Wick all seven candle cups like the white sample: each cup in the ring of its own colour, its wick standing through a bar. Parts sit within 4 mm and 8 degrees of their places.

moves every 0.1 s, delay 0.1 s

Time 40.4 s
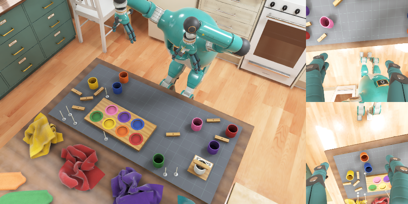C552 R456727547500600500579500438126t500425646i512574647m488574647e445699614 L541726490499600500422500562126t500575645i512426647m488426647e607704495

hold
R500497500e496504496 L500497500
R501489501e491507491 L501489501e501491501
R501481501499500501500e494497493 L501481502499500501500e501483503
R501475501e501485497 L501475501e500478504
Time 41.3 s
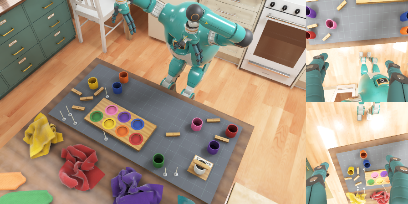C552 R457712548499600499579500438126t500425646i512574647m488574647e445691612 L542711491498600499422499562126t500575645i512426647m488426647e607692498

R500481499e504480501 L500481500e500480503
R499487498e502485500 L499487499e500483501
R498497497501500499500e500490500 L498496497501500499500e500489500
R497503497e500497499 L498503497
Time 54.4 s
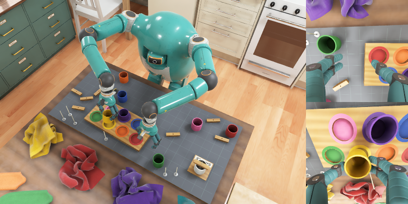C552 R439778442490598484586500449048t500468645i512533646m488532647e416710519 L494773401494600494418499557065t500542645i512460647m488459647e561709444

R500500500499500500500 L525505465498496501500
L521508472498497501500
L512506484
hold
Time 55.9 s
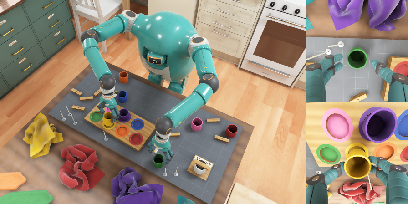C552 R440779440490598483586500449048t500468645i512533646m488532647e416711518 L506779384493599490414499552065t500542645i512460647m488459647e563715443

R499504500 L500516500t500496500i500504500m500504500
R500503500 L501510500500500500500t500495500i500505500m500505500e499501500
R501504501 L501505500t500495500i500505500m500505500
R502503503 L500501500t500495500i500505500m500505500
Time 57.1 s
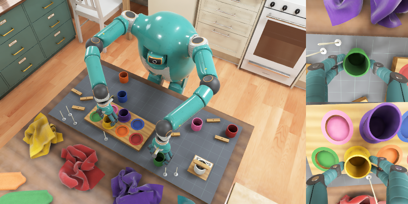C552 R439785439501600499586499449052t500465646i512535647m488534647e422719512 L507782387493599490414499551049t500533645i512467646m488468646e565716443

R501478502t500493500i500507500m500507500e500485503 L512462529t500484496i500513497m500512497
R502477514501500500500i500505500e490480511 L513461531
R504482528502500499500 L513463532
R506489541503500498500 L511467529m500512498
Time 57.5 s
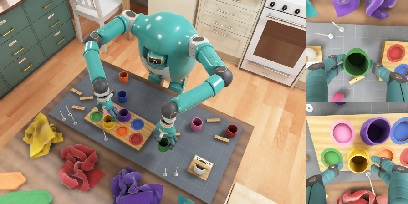C552 R439777443501600500586499449064t500459646i512540647m488540647e421714514 L513765399493599490414499551048t500533645i512468646m488468646e577706446

R508495548504500498500 L509473524
R508497550504500498500e472489528 L505484514
R508499551504500498500e475489528 L502495504
R509500551504500498500e478491527 L500500500e499497501
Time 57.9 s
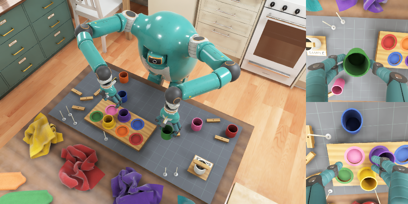C552 R443774464504600504586499449066t500458646i512541647m488541647e408708526 L516756408493599490414499551048t500533645i512468646m488468646e585701450

R509500551504500498500e480493527
R509499551504500497500e482494527
R509500551505500497500e484495526
R508502551505500498500e486495525
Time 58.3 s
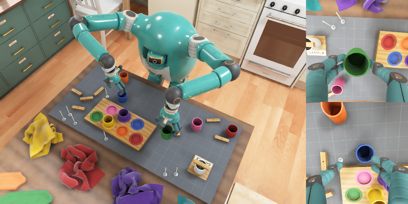C552 R447774487507599510586499449066t500458646i512541647m488541647e399704538 L516756408493599490414499551048t500533645i512468646m488468646e585700450

R508502551504500498500
R508502551504500498500
R508502549504500498500
R508506545504500498500
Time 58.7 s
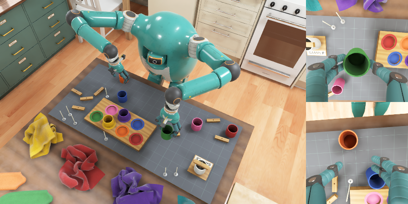C552 R451775513510598516586499449066t500458646i512541647m488541647e391703552 L516756408493599490414499551048t500533645i512468646m488468646e585701450

R507508536503500498500
R504506520502500499500
R501502506
hold
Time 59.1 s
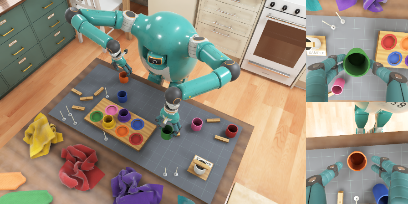C552 R454777523512598518586499449066t500458646i512541647m488541647e389704557 L516756408493599490414499551048t500533645i512468646m488468646e585701450

hold
L484500508499504500500
L467501516498507501500
L457502520498509501500
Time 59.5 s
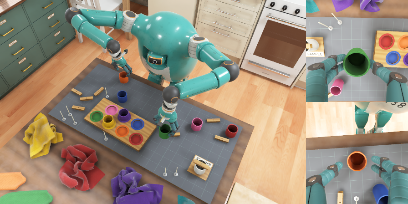C552 R454777523512598519586499449066t500458646i512541647m488541647e389704557 L509756411492599489417500556048t500533645i512468646m488468646e581700449

L454502522498510502500e470496495
L452502523498511502500e469495497
L452501523498511502500
L452502523498511502500
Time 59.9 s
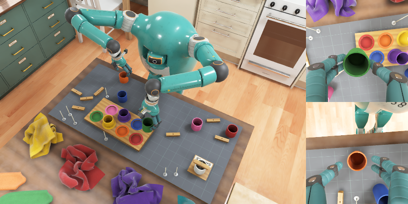C552 R453777523512598519586499449066t500458646i512541647m488541647e389704557 L491757420489599488426500567048t500533645i512468646m488468646e571699448

L452502522498511502500
L452502522498511502500
L452502523498511503500e462499504
L453502522498510503500
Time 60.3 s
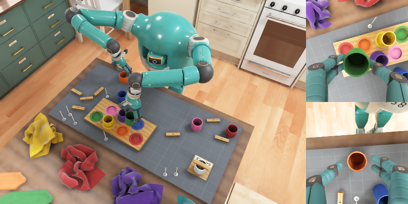C552 R453777523512598519586499449066t500458646i512541647m488541647e389704557 L466758431483598487440500580048t500533645i512468646m488468646e551700448

L452502522499510503500
L452503523499511502500
L453505522498511502500
L453508522498511503500e460507514
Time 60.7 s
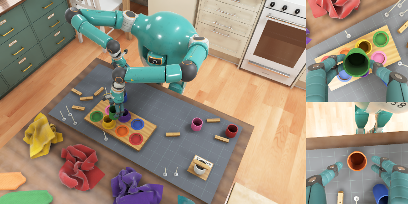C552 R453777523512598519586499449066t500458646i512541647m488541647e389704557 L448759440479597489452500588048t500533645i512468646m488468646e537702451

L454513521499511503500e463511515
L456519520499511503500e464517515
L461527518499510503500e468520514
L472532513499509503500
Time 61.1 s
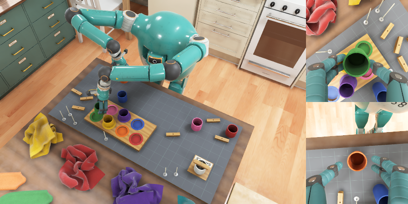C552 R453777523512598519586499449066t500458646i512541647m488541647e389704557 L426768450473596491469500595048t500533645i512468646m488468646e517709459

L484533508499507502500
L493522503499504502500
L499507500500501501500
hold
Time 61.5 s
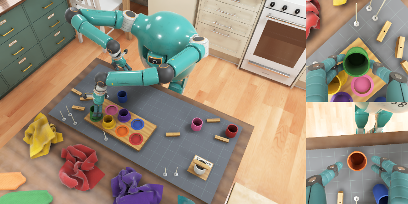C552 R453777523512598519586499449066t500458646i512541647m488541647e389704557 L421778452470595492475500597048t500533645i512468646m488468646e513715460

L500499500
hold
R500502500 L500500500
R500513500 L500505500503501498500
R500523501e500510493 L501510501505501497500
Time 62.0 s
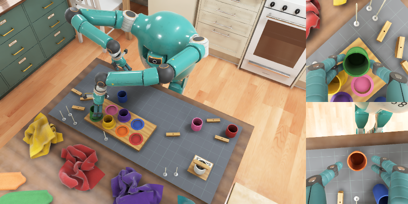C552 R453777523512598518586499449066t500458646i512541647m488541647e389704557 L421778452470595493475500597048t500533645i512468646m488468646e513716460

R500523500e500509493 L500511501504501498500
R500516500500500500500t500504500i500496500m500496500 L500506500501500499500
R500509500t500505500i500495500m500495500 L503502501
R500505500t500505500 L505503502501500498500
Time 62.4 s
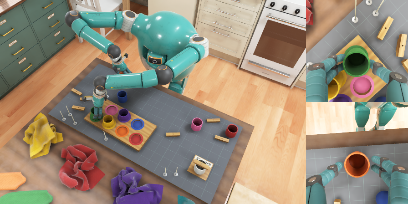C552 R453786523512597519586499449065t500458646i512540647m488541647e389708554 L421781453473596498476496597048t500533645i512468646m488468646e512719461

R500502500t500505500i500495500m500495500 L501501500502500494500
Rt500505500i500495500m500495500 L496502499503500489500
Rt500505500i500495500m500495500 L494504499503500488500t500490498i500508499m500507498
Rt500505500i500495500m500495500 L495505499502500490500t500498500i500501500m500501500
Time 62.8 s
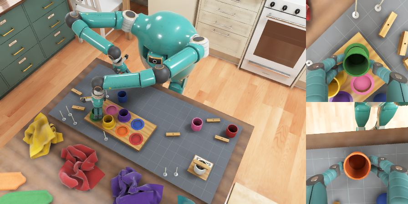C552 R454787523512597519586499449053t500464646i512535647m488535647e389709554 L422782452482598500476495597048t500533645i512467646m488468647e506721465

Rt500504499i500497499m500497499 L498504500501500493500t500501500i500499500m500499500
Rt500510498i500493499m500493499 Lt500503500i500498500m500498500
R500495498500502500500t500516496i500489498m500489498 L500496500t500504500i500497500m500497500
R500482495501507499500t500516496i500488498m500488498 L499484500t500506500i500494500m500493500
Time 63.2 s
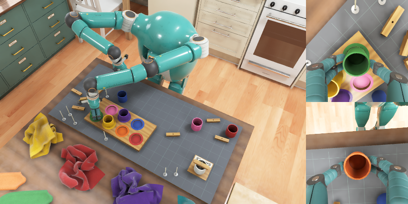C552 R453787523512597519586499449050t500466646i512533647m488533647e389709554 L421784452492600503475495597052t500535645i512465646m488466647e495725478

R500475492501510499500t500516496i500487497m500487497 L502476500t500506500i500494500m500493500
R501478489501510499500t500516496 L510480499
R501484485501509499500 L516486497500499500500
R501486484501508500500 L519487497
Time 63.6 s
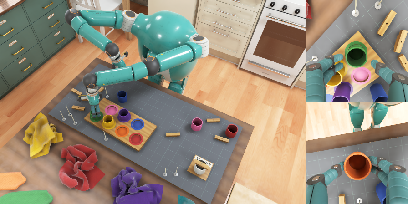C552 R453779520515597518579499439049t500467645i512533646m488533647e389705556 L422776452492600502475496597064t500541645i512460646m488460647e498720475

R500486482501509500500 L524488497501498499500e529482474
R500486476501512499500e506493491 L535491497500497499500
R501487470501514498500e509494486 L546495496500497499500
R502488464501515499500 L553497495501498499500
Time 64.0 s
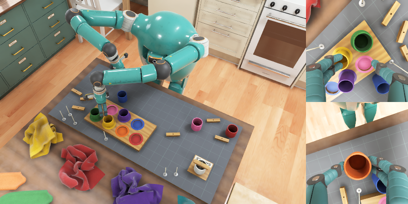C552 R454773511519597517569500427049t500467645i512532646m488533646e391703553 L434771451493600502472496596065t500542645i512459646m488459647e512712461

R502490462501516499500 L555499495501498499500
R501492462501517498500 L555500495500497499500
R501494462501517498500 L555501495500497499500
R501495462500516498500 L554502495501498498500e551493489
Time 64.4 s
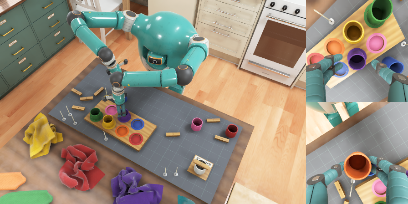C552 R454768495525596514549500413049t500467645i512533646m488533646e395702545 L458770448493600501468497595066t500542645i512459646m488459647e536707449

R502495461500516498500 L555501495501498498500e551493493
R501496461500516498500e513499481 L555501495500497498500e551494497
R501497461500516498500 L555502494500497498500
R502495461500517499500 L554500494500497499500
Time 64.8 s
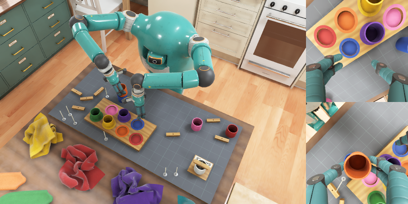C552 R455766477531595508526500403049t500467645i512532646m488533646e400703537 L482771446495600501464498593066t500542645i512459646m488459647e560705445

R502498462500517498500 L554502495501497499500
R502497461499516498500 L554501495501497499500
R501498461500516498500 L555501494500497498500
R502500461500516498500e519503482 L555501494500497498500
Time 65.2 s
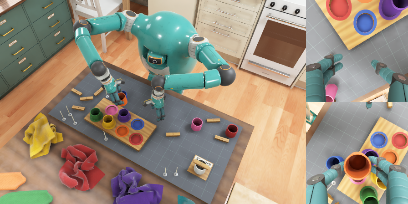C552 R456765459535594500501500400049t500467645i512532646m488533646e407705528 L506771443496600500460498592066t500542645i512459646m488459647e583705448

R502503461499517498500 L555501494
R501505462499517499500 L554502495500498499500
R501509463499516499500 L554502495500497499500
R502515465498516498500 L554503494500497499500
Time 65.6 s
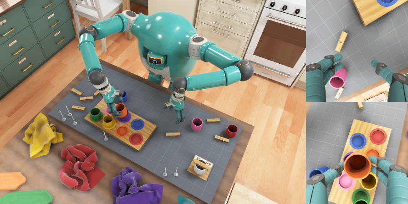C552 R456766442537593491475501403049t500467645i512532646m488533646e416708519 L531772441497600500456499590066t500542645i512459646m488459647e605706458

R502521470498516498500 L553504494500497498500
R500526480499514499500 L548507495500497498500
R500526489499511499500e502511496 L538508496
R500516495499506499500e500505499 L521505498
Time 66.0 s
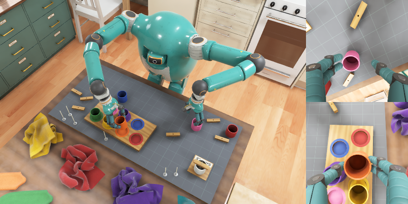C552 R457775429536592482454500411049t500467645i512532646m488533646e422715513 L554774438499600500452500588066t500542645i512459646m488459647e621707472

R500505499 L506502499500499500500
hold
L499500500
R500500500500500501500 L499503500
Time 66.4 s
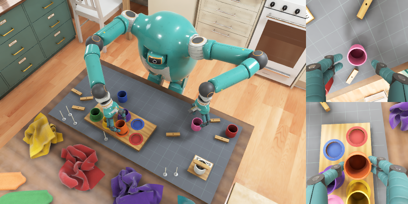C552 R457779428536591479449500414049t500467645i512532646m488533646e422716513 L559776437499600500451500587066t500542645i512459646m488459647e624707475

R500505500500500503500 L499514500
R500510501501500504500 L500523499500500499500
R500510501501500503500 L500522499
R500507500 L500516500t500495500i500505500m500505500
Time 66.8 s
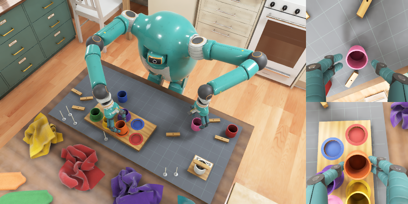C552 R457782428532593480449499414049t500467645i512532646m488533646e423717512 L559782437500600500451500587066t500542645i512459646m488459647e623708473

R498503502500500501500 L500509501
R497501502501500503500 L500505500t500495500i500505500m500505500
R500502499505500508500 Lt500495500i500505500m500505500
R504504497508500512500t500511498i500491499m500491499 Lt500495500i500505500m500505500
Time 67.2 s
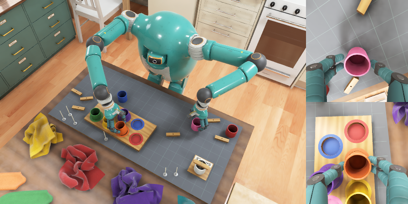C552 R456783429529594480449498414049t500467645i512532646m488533646e424717512 L559786437500600500451500587057t500538645i512463646m488463647e623708473

R504506497507500511500t500503500i500497500m500497500 Lt500495500i500505500m500505500
R502506498504500507500t500499500i500501500m500501500 Lt500499500i500505500m500505500
R501502499501500504500t500498500i500502500m500502500 Lt500499500i500501500m500501500
R500498500t500497500i500504500m500504500 L496498501t500492498i500504499m500505499
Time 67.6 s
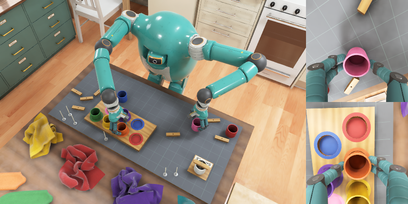C552 R458785428516598489449499414051t500466646i512533647m488533647e435718507 L559786437500600500451500587050t500535646i512467646m488467647e623709473

R500488500t500496500i500505500m500505500 L485491503501500499500t500485497i500508498m500509498
R497478501500501500500t500493500i500506500m500506500 L472484506t500483496i500511498m500512498
R487476503500502500500t500495500e494484505 L460483508501500498500m500512497e474496476
R475479505500503501500t500506500i500494500m500494500e488483508 L453486509501500498500t500484496i500513498m500513497e466494470
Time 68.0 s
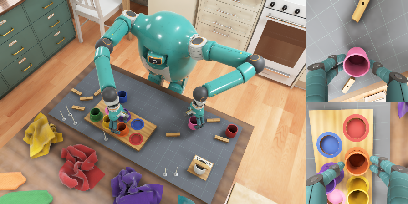C552 R457781428514598489449498414060t500461646i512538647m488538647e436715507 L553782438501600500451500587048t500533645i512468646m488468647e619708469

R462485508500504502500t500512500i500488500m500488500 L450488509501500498500e461493471
R455489511500505502500t500512500i500488500 L450489510501500498500
R452492512500506502500t500512500i500488500m500488500 L450490510501500498500
R452493511501506503500t500512500i500488500m500487500 L450490510502500499500
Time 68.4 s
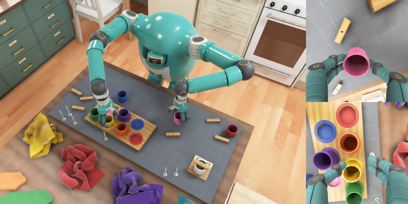C552 R439773432510599488443496418043t500470646i512529647m488529647e424708513 L529776443504600502451500587048t500533645i512468646m488468646e597705453

R452493510501505503500t500512500i500488500m500487500 L450490510502500499500
R452494510500505503500t500503499i500497499m500497499e484496511 L450491510501500498500
R452495511500506503500t500508497i500493498m500494498e485497511 L450491510501500498500
R451494511500506503500t500502499i500498499m500498499e487499509 L450490510501500499500
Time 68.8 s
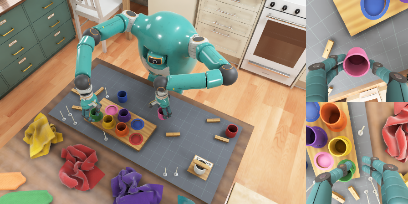C552 R420771436506599488437495422021t500481646i512519647m488518647e419708517 L510773447507600505451500587048t500533645i512468647m488468646e580704447

R451496511501505503500t500508498i500494499m500493499 L451491510501500498500
R453498510501505503500t500510497i500492498m500491498 L450491510e447496502
R458501509500505502500t500500501i500499501m500499501 L450491510501500499500e448496506
R466504508500504502500t500500501i500499500m500499500 L450491510501500498500e446498510
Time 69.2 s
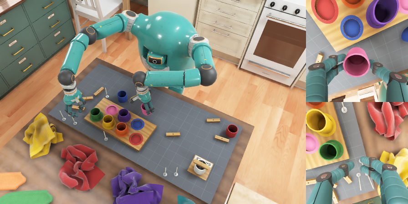C552 R399769441501599489431492428009t500487643i512514645m488513645e414709520 L487768452510599506451499587048t500533645i512468647m488468646e556703446

R481503504t500494503i500503502m500504502 L450493510e447501513
L450494509500500499500e448502517
R501501500 L450497510501500499500
L450502510501500498500
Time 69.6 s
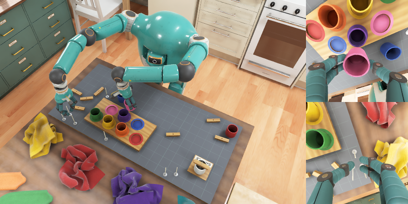C552 R389770443499599489429491430012t500485645i512514646m488514646e413711520 L465765457513599508451500587048t500533645i512468647m488468646e532703452

L451508509
L456517508501500499500
L469527506501500499500
L482530503500500499500
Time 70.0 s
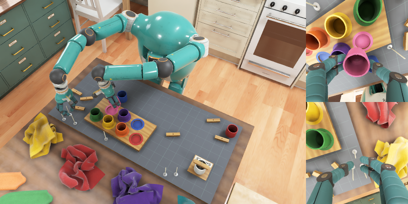C552 R389770443498599489429491430013t500484645i512515647m488515647e412711521 L444769461516598510451499587048t500533645i512468647m488468646e509711465

L492519500
hold
hold
hold
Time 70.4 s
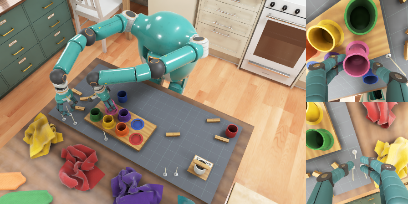C552 R389770443498599489429491430014t500484645i512515647m488515647e412711521 L439777462517598510451499587048t500533645i512468647m488468646e503717469

R500512500501501499500 L500505501t500486497i500511498m500511498
R501522500 L500511502499500501500t500489498i500509499m500509499
R500523499 L500511501t500491499i500507499m500508499
R499515500t500504500i500496500m500495500 L499506500t500492499i500506499m500507499
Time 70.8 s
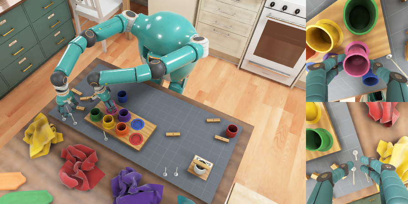C552 R389775443499599490428492431014t500484645i512515647m488515647e412714520 L439780463517598510451500587048t500533645i512468647m488468647e503718468

R500510500t500505500i500495500 L497503499t500493499m500506499
R500505500i500495500m500494500 L496501498499500502500i500505499m500505499
R500502500t500505500i500495500m500494500 L500502499496500507500t500494499e514488487
Rt500505500i500495500m500494500 L505503502493500511500t500495499i500504499m500504499
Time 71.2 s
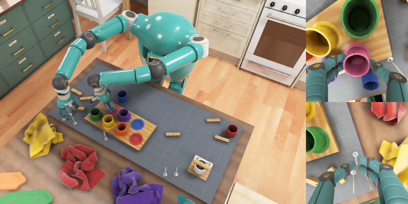C552 R389780443499599490428492431004t500489645i512510647m488510647e411716520 L438782462514599508451500587049t500533646i512468647m488467647e505717466

Rt500505500i500495500 L506504503494500511500t500498500i500502500m500502500
Rt500501499i500499499m500498499 L505505503496500508500t500501500i500499500m500499500
Rt500504498i500496498m500496498 L502503502498500504500t500502500i500498500m500498500
R500500500 Lt500503500i500497500m500497500
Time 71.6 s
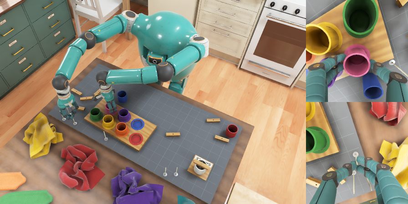C552 R389780443499599490428492431000t500493645i512507647m488505647e411716520 L440783463501600500451500587050t500535646i512467647m488467647e513713460

R505489502 L500492500t500504500i500496500m500496500
R511474504 L501480500t500507500i500493500m500493500
R522466507e496470513 L511475498t500505500
R534467511e496465517 L526481495m500496500
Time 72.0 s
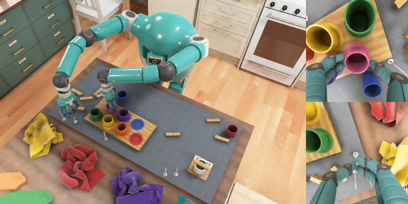C552 R392774444499599490428492431000t500493645i512506646m488504646e410712522 L440779463499600500451500587059t500539646i512463647m488463647e515711460

R542471514e497465518 L539487491
R545475514 L547493490
R541485513 L551497489
R534498511 L552498489e550491485
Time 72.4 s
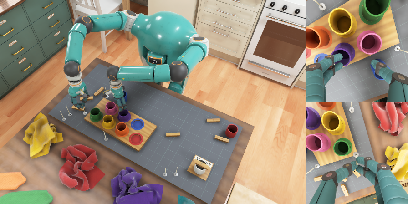C552 R409761449499599489428492431000t500493645i512506646m488504646e409697530 L456773460499600499451500587065t500542646i512459647m488459647e530705452

R521505507 L552499489e551491489
R508503503 L551499489e551494492
L551500489e550497495
L551500489
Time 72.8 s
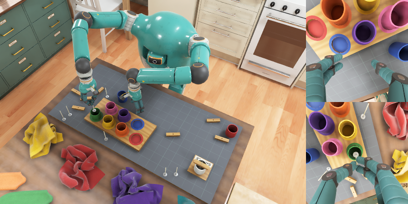C552 R419761452499599489428492431000t500493645i512506646m488504646e409694532 L479772455499600499451500587065t500542646i512459647m488459647e553702447

L552500489
L552500489
L551500489
L550500489501500500500
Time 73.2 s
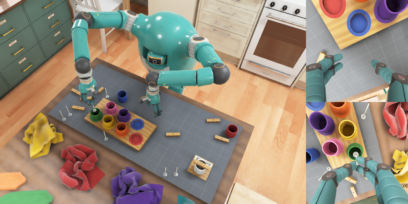C552 R419761452500599490428492431000t500493645i512506646m488504646e409694532 L502773450499600499451500587065t500542646i512459647m488459647e576702448

L551500489e549502517
L552500489e547501521
L551500489
R500500500 L551500489
